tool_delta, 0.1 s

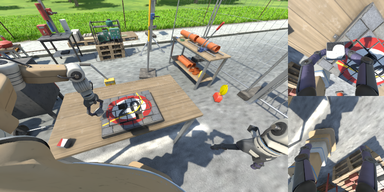R 380 478 91, 0 100 0, 88 0 -47, 126, tips 0 -74 146, 0 74 147. L -320 556 379, -3 100 2, 49 0 87, 41, tips 0 29 145, 0 -29 146. Base. Camera 1485, 0 73 68, 100 0 0

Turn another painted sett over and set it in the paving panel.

R500500500500500500500t500500500i500500500 L475540500496526526485t500473490i500539483 B500500500
